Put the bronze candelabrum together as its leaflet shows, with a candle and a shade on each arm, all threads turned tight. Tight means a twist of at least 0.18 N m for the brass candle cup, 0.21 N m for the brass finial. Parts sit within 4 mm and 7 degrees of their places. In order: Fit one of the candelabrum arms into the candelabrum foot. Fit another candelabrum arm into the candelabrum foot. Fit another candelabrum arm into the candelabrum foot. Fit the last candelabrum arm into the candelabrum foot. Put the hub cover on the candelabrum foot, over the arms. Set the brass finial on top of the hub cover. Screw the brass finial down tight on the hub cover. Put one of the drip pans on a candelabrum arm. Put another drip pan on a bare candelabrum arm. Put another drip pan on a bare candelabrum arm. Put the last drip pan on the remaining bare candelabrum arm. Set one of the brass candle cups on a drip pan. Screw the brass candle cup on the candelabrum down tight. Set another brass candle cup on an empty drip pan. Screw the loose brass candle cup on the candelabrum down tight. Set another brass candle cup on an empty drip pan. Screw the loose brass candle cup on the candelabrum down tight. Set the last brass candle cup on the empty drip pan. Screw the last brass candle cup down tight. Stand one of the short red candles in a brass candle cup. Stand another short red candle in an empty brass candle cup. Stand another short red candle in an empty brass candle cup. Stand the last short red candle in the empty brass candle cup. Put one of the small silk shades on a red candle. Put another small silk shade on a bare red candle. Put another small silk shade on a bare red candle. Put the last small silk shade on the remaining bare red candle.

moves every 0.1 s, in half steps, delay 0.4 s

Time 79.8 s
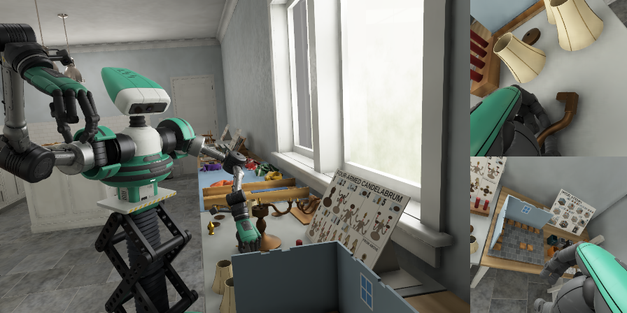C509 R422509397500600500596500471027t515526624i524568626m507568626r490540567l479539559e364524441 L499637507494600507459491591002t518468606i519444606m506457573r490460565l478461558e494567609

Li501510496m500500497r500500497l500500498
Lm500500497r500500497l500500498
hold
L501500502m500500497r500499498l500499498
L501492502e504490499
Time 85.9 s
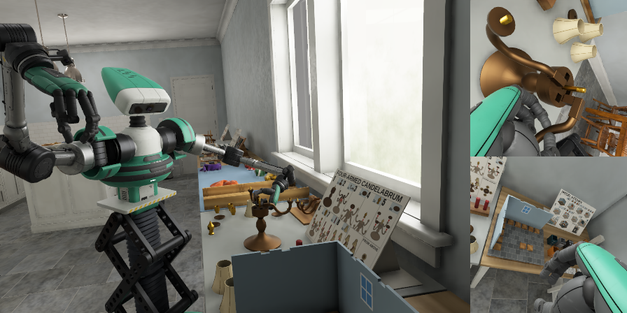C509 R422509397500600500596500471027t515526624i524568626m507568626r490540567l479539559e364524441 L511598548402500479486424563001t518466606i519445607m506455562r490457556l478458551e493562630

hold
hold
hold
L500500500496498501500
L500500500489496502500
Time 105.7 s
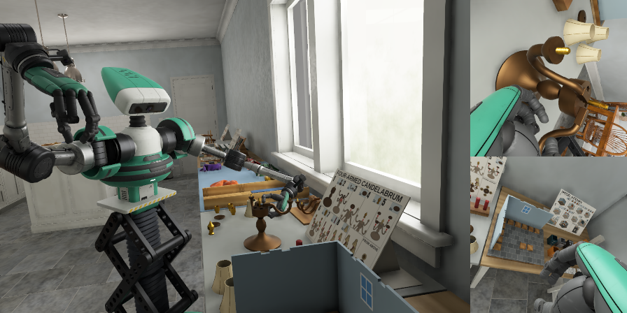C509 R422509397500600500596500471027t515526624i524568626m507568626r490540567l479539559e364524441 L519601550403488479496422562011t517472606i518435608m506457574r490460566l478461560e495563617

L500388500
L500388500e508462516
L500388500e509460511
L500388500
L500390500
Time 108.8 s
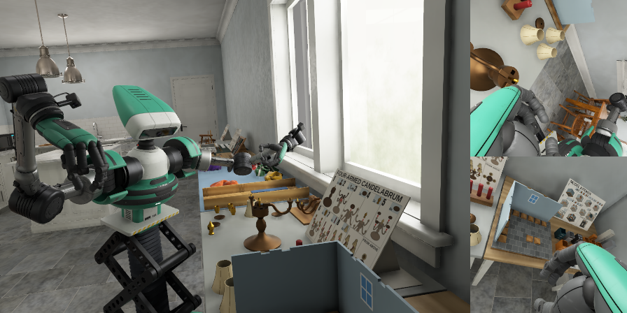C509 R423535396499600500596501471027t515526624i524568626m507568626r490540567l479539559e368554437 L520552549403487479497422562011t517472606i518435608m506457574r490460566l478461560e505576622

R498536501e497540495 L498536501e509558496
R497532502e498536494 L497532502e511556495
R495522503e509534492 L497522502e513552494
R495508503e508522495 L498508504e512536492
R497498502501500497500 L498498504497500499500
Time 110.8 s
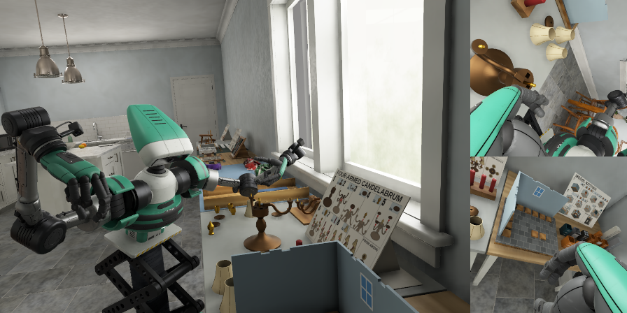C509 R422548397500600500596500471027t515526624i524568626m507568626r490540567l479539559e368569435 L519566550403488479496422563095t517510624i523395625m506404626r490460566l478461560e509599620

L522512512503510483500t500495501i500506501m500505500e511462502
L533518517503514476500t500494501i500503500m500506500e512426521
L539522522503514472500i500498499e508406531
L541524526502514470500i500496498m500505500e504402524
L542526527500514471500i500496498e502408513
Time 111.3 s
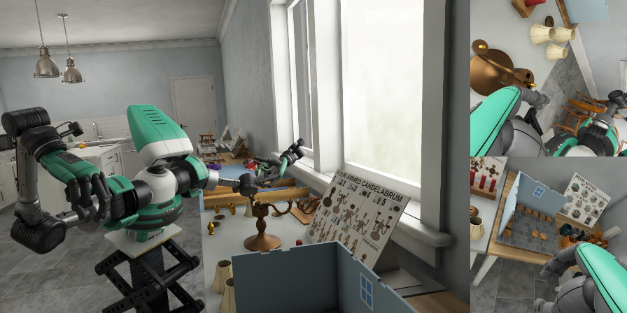C509 R422548397500600500596500471027t515526624i524568626m507568626r490540567l479539559e368570435 L521567550402490481495422563095t515509624i524400626m506398625r490460566l478461560e510596620

L544528526499516469500t500497500i500498498m500505500e498416504
L546530527500516467500t500494499i501503498e497432495
L548530529499518465500t500501500i500495499e498448487
L547530531497518463500t499502499i500497499m500502500e500466488
L547530531496518464500t499497499i500504499m500505500e501480487
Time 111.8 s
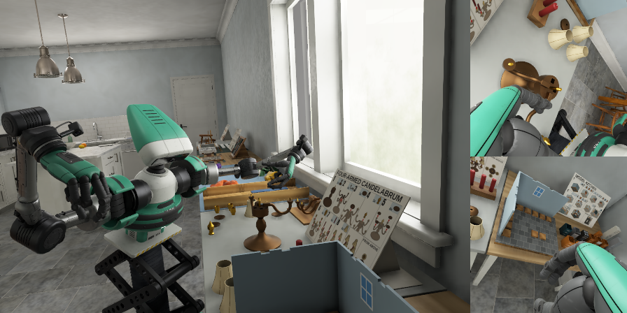C509 R422548397500600500596500471027t515526624i524568626m507568626r490540567l479539559e368569435 L531573557401515494485424563083t515503626i523405627m506405625r490460566l478461560e511573624

L546530530494520466500t500491499m500505500
L545528528493520464500t500490500i500505498m500505500
L544532531491518465500t500495500i500506499m500504500
L545530532490518466500t500495500m500505500
L547530531490520466500t500496500i500505500m500505500
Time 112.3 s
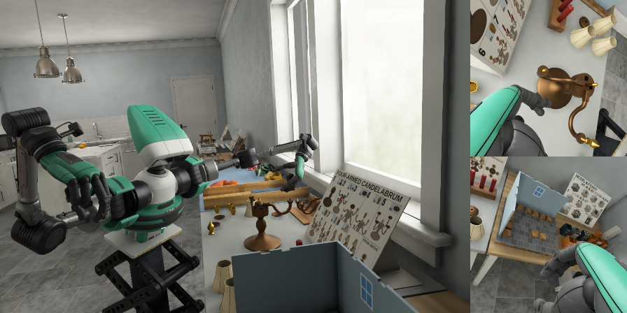C509 R422549397500600500596500471027t515526624i524568626m507568626r490540567l479539559e368569435 L544582565411544508472432568075t515499624i523407627m506411625r490460566l478461560e511564621

L546530530488520467500t500496500i500505500m500505500
L544528531486518468500t500496500i500505500m500504500
L542530532485518467500t500496500i500505500m500505500
L544530534484518468500t500496500i500505500
L544530534484518468500t500496500i500505500m500505500
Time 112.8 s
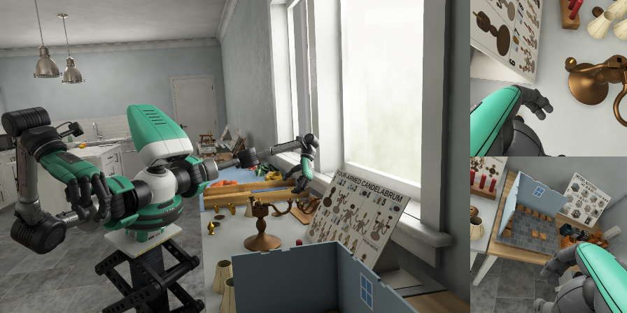C509 R422548397500600500596500471027t515526624i524568626m507568626r490540567l479539559e368570435 L556591574430570517467448578057t515489624i523415625m506419625r490460566l478461560e511565622

L545530532482518469500t500496500i500505500
L545532532481520472500t500496500i500505500m501505500
L545532535480518473500t500496500i500505500e494510516
L544532534479518471500t500496500i500505500m500505500
L536526529477518472500t500496500i500505500
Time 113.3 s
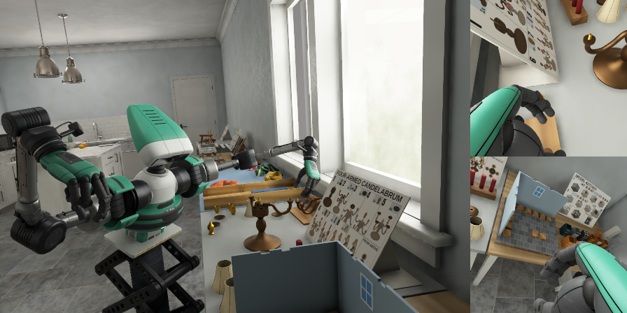C509 R422548397500600500596500471027t515526624i524568626m507568626r490540567l479539559e368569435 L569599582456589515468469590044t515483624i523423625m506426625r490460566l478461560e509568628

L527522523479518475500t500496500i500504500
L522524519485512484500t500498500i501500500m500500501
L520530516t500495499i500502499m500503499r500500499l501500499
L513532508t500499500i500501500m500501500r500500501l501500500
L507530503t500497499m500502499r499500500
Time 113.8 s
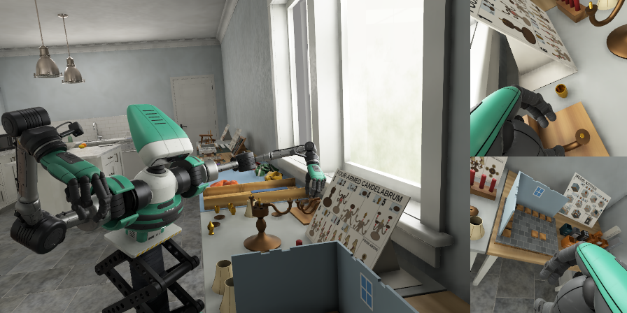C509 R422548397500600500596500471027t515526624i524568626m507568626r490540567l479539559e368569435 L581608589481598502479494598031t515477624i523431625m506432625r490460566l478461560e508572631

L501520502t500493499i500503500m500503499r500500498l500499498
Lt500500501i500500501m500499500r500501500l500499500
Lt500502501i500499500r500500501l500500501
hold
L500500500
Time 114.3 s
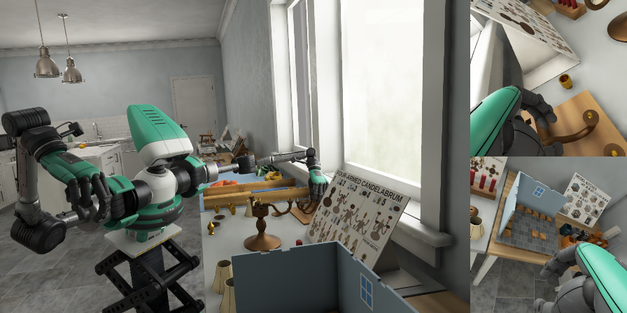C509 R422549397500600500596500471027t515526624i524568626m507568626r490540567l479539559e368569435 L584615592486599498483499599024t515473624i524433625m506434625r490460566l479461560e509575630

L500512500501502497500
L501526502
L501532502499502498500
L501528502
L500522500
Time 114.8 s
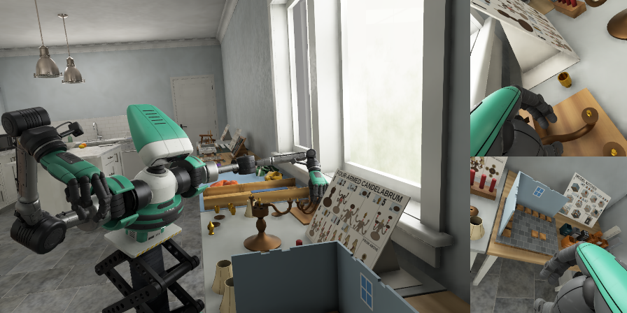C509 R422548397500600500596500471027t515526624i524568626m507568626r490540567l479539559e368569435 L584616592486599498483499599026t515473624i524433625m506433625r490460566l479461560e509575630

L500516500
L498510501
hold
hold
Lt500497500i500502500m500501500
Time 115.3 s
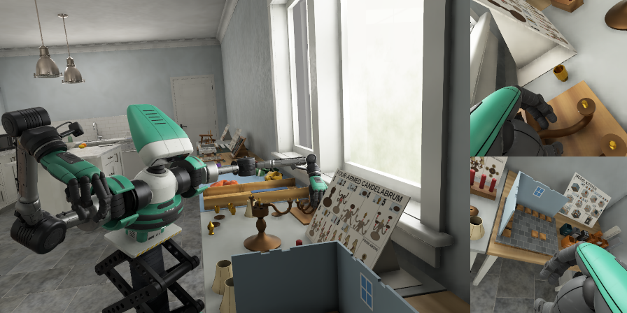C509 R422549397500600500596500471027t515526624i524568626m507568626r490540567l479539559e368569435 L585623592487599498484500599026t515474624i524433625m506433625r490460566l479461560e509578630

Lt500494500i500504500m500504500
Li500504500
Lt500495500i500505500m500504500
Lt500495500i500505500m500504500
Lt500496500i500505500m500504500
Lt500495500i500505500m500504500
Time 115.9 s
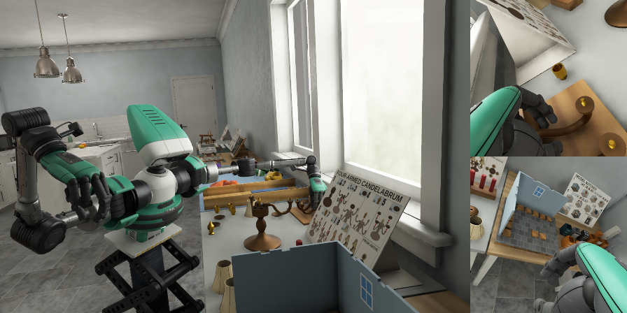C509 R422549397500600500596500471027t515526624i524568626m507568626r490540567l479539559e368569435 L585624592487599498484500599019t515470625i524435625m506435625r490460566l479461560e509578631

Lt500500499i500505500m500504500
Li500505500m500504500
Li500500499m500504500
L500502500m500505500
Lt500496499i499504499m500501499r500500499l500500499
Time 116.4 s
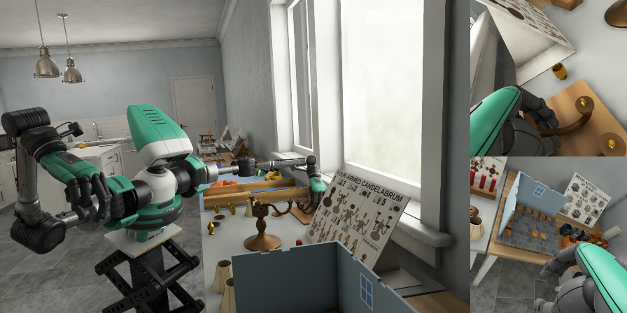C509 R422549397500600500596500471027t515526624i524568626m507568626r490540567l479539559e368569435 L585624592487599498484500599007t515464625i524442626m506442625r490460566l479461560e509578631

Lt500494499r500500497l501500497
hold
Lm500501499r500500497l501500497
L500500500m500502499r500500497
Ll500500498
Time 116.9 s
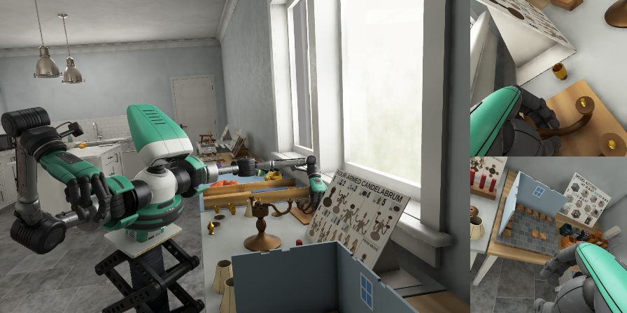C509 R422549397500600500596500471027t515526624i524568626m507568626r490540567l479539559e368569435 L585624592487599498484500599006t515465624i524444625m506445625r490460565l478461559e509578631

Lt501494498i499505498r500499498l500499498
L500498500t501491497i499506497m500504498r500499498l500499498
L500496500r500499497l500499498
L500492500t501492498i499506499m500503499l500499498
L500488500499500503500t500494498i499505499m500502499r500499498l500499498
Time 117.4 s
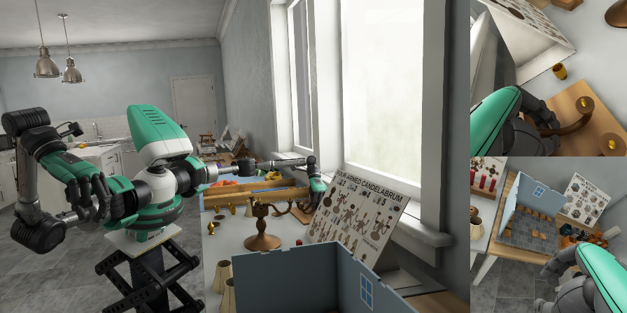C509 R422549397500600500596500471027t515526624i524568626m507568626r490540567l479539559e368569435 L585624592487599498484500599005t515464624i524445626m506444625r490459560l479460554e509578630

L500484500499500506500
L499480498499500506500t501492498i498505498m499503498r500499499
L499478498499500506500t501491497m499504498
L500478500t501491497r499499499
L500476500499500503500t501494498i499503499m500502499
L500472500
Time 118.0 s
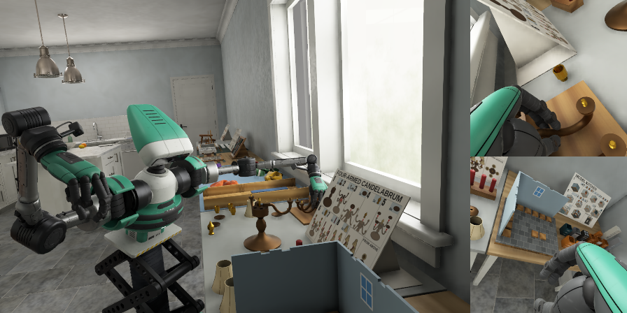C509 R422548397500600500596500471027t515526624i524568626m507568626r490540567l479539559e368569435 L585622592484599498484500599004t515464624i524446625m507444625r490458557l478459552e510577628

L500470500i499504498m500503499
L500468500t500492498i499505498
L498468501t500491497m500504498
L500466500l500500499
L497466499
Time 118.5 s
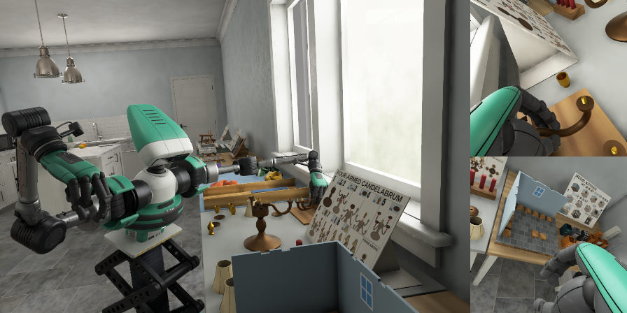C509 R422548397500600500596500471027t515526624i524568626m507568626r490540567l479539559e368569435 L585616592482598497484500599004t515464624i524445626m506444625r489457556l478459552e511575625

L495468496e498482501
L481468486e489486527
L464464474e483492547
L442462459498500501500e474500563
L426462446498500504500e469500561
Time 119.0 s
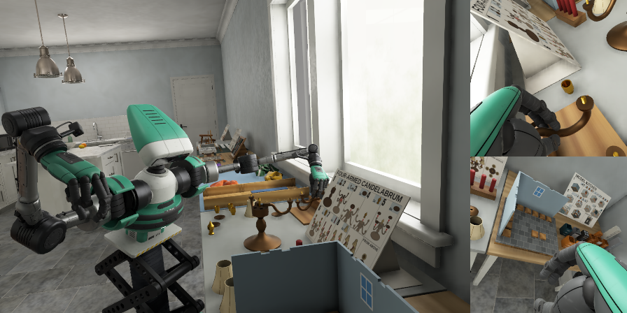C509 R422549397500600500596500471027t515526624i524568626m507568626r490540567l479539559e368569435 L584608592482598497484500599003t515463624i524446625m506444625r489457556l478459551e511571625

L416462438496500505500
L412462436
L411462437497500502500
L412464436497500502500
L414464434
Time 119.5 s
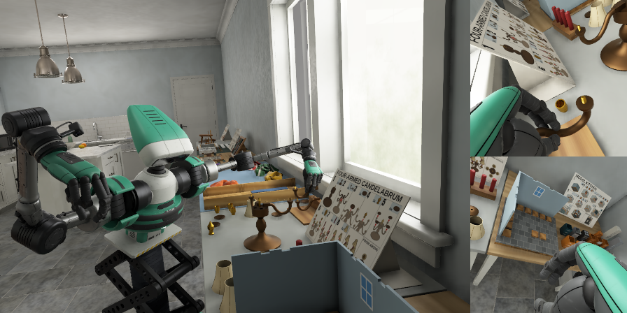C509 R422549397500600500596500471027t515526624i524568626m507568626r490540567l479539559e368570434 L572599582481598497484500599003t515463624i524446625m506444625r489457556l478459551e504571639

L414464434498500504500
L412464436496500505500
L413464437e498490501
L413464437e502484496
L414464434497500502500e505484489
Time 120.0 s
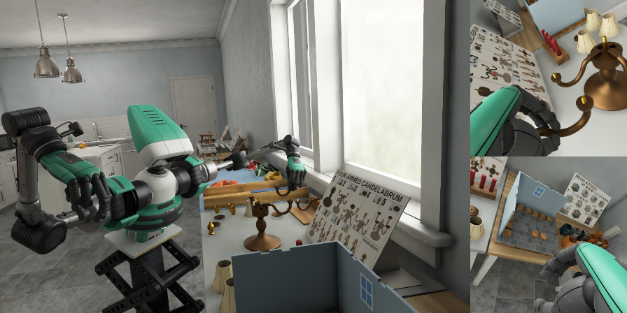C509 R422548397500600500596500471027t515526624i524568626m507568626r490540567l479539559e368570434 L549590565480598495484502599003t515463624i524446625m506444625r489457556l478459551e499571645

L412466436498500504500e512486485
L415464436498500504500e513484480
L415466436498500504500e514482474
L415472436495500503500e516480470
L418496441e514486474
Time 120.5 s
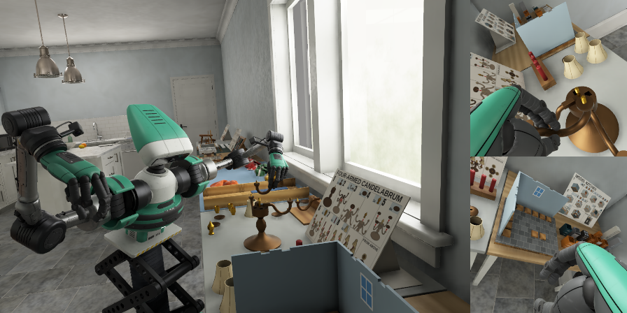C509 R422548397500600500596500471027t515526624i524568626m507568626r490540567l479539559e368569435 L527581548478597493484503599003t515463624i524446625m506444625r489457556l478459551e500568643

L428522449e511494481
L453550469499500503500t500492498i498506498e506508494
L481564489498500504500e497518509
L498562501
L502550503
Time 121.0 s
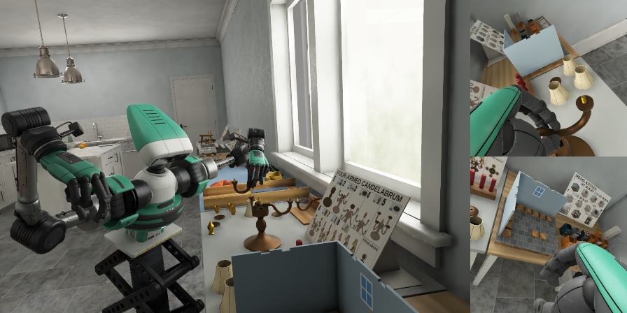C509 R422548397500600500596500471027t515526624i524568626m507568626r490540567l479539559e368569435 L505577532476597491484505599003t515463624i524446625m506444625r489457556l478459551e504564637

L499540503
L500530500
L500516500
hold
hold
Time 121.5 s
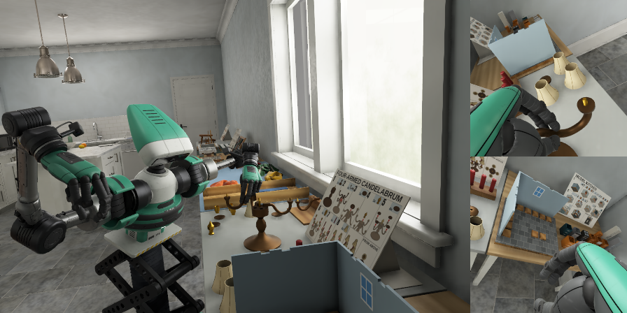C509 R422548397500600500596500471027t515526624i524568626m507568626r490540567l479539559e368569435 L501591529475596490483505598003t515464624i523447625m506444625r489457556l478459551e503568639

hold
hold
L500500500498500501500
L502502499496500505500
L502504499
L500504500498500504500
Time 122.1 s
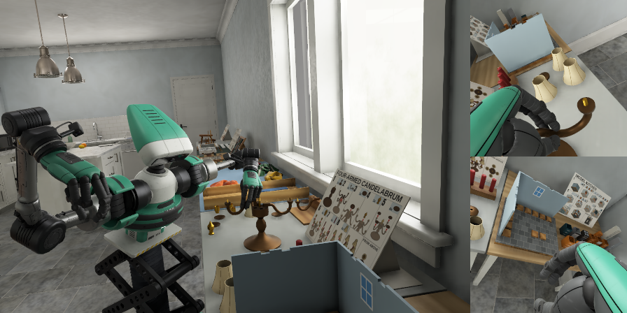C509 R422549397500600500596500471027t515526624i524568626m507568626r490540567l479539559e368569435 L501594529475596490483505598003t515464624i523447625m506444625r489457556l478459551e503569640

hold
hold
L500498500
hold
hold
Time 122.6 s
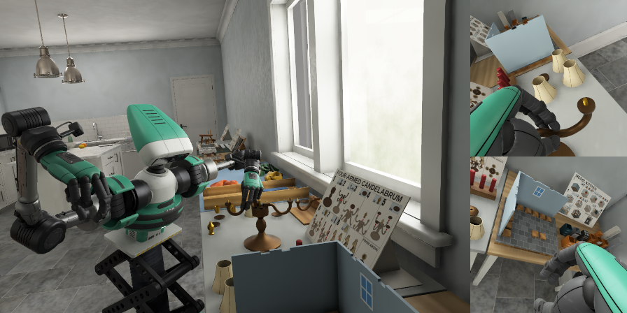C509 R422549397500600500596500471027t515526624i524568626m507568626r490540567l479539559e368569435 L501595529472595488483507598003t515464624i523447625m506444625r489457556l478459551e503570640

L500502500t501491497i499505498m500503499
L501504502
L499504503
L498502501
L500504500
L500504500
L500504500
L500504500
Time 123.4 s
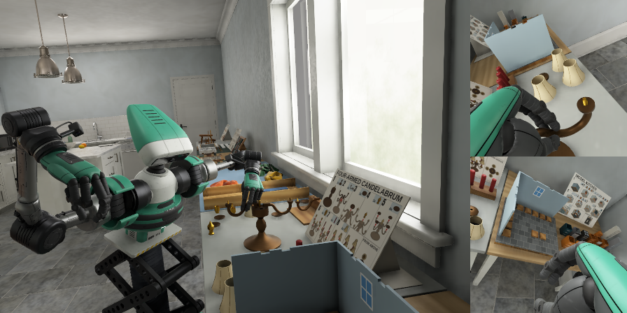C509 R422549397500600500596500471027t515526624i524568626m507568626r490540567l479539559e368569435 L501596529472595488483507598003t515464624i523446625m506444625r489457556l478459551e503570641

hold
L501500502
hold
hold
hold
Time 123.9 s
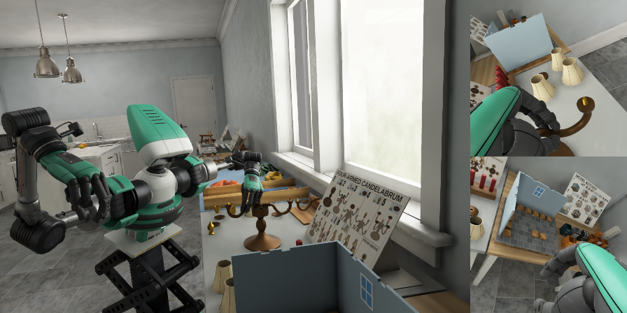C509 R422549397500600500596500471027t515526624i524568626m507568626r490540567l479539559e368569435 L501598529472595488483507598003t515464624i523446625m506444625r489457556l478459551e503570641

hold
L501502502500502500500
L501504502
L501508502498502501500
L503510501
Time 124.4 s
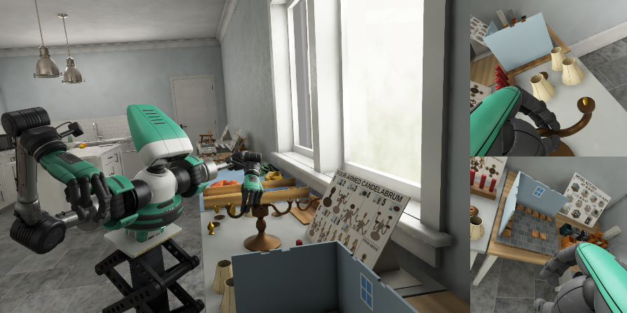C509 R422549397500600500596500471027t515526624i524568626m507568626r490540567l479539559e368569435 L501598529472595488483507598003t515464624i523446625m506444625r489457556l478459551e502570641

L503510501
L503510501
hold
hold
hold
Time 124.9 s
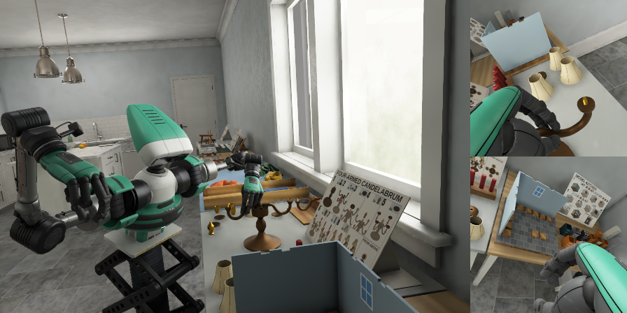C509 R422548397500600500596500471027t515526624i524568626m507568626r490540567l479539559e368569435 L501600529472595488485508599003t515464624i523446625m506444625r489457556l478459551e502571641

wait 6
Lt499492498
hold
hold
hold
hold
hold
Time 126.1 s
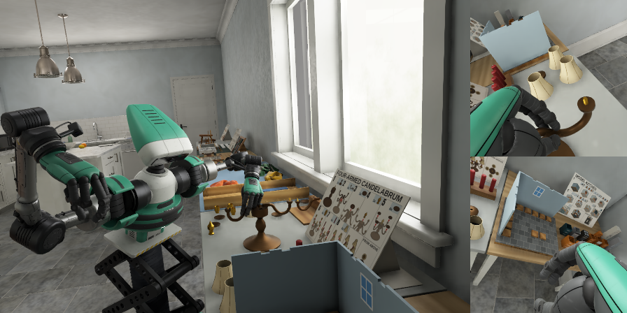C509 R422549397500600500596500471027t515526624i524568626m507568626r490540567l479539559e368569435 L501601529472595488485508599003t515463624i524446625m506444625r489457556l478459551e502571641

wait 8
L508500504t499493497i499505498
Lt500497499i500502499m500501499
Lt500501500i499500500m500499500
Li499499500
Lt500502500i499499500m500498500
Lt500503500i500499500m500498500
Lt500504500i500497499m500496500
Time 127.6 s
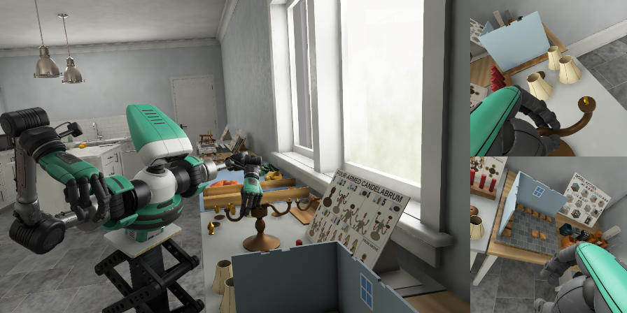C509 R422549397500600500596500471027t515526624i524568626m507568626r490540567l479539559e368569435 L501601528472595489486508599004t515464624i524445625m506443625r489457556l478458551e502571641

Lt500509500i500490499m500491500r500501502l500502503
Lt500507500i500488499r500502506l500502507
Li500493500r500501505l500502506
Lr501500502l499501505
Li500501501r501500503l498501505
